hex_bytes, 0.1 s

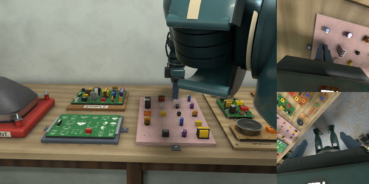R 474 0 446, 0 100 0, 83 0 -55, 110. L 144 348 855, 0 100 0, -5 0 -100, 4. Base. Camera 372, 0 36 93, 100 0 0

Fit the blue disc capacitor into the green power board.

80080080080080080000076F852759800800800FFF800800800
